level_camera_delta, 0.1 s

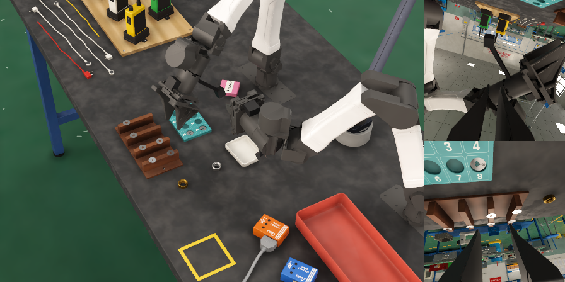R -85 1272 1317, -49 77 -41, 64 -1 -77, 44. L 59 1190 1286, -47 -4 88, -88 8 -47, 16. Camera 2207, 1 71 70, 100 -1 0

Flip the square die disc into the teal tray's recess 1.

R474514484499502501500 L501511500478499536500
